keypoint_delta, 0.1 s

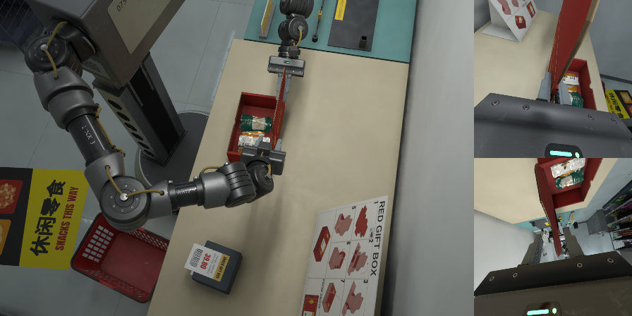R -4 1044 495, 20 58 79, -97 0 24, 42. L 37 1125 687, -20 47 -86, -97 1 23, 10. Base. Camera 1288, -8 91 40, 100 9 0

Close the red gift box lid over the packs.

R525499475495527478495527478 L500502500509500498491500503
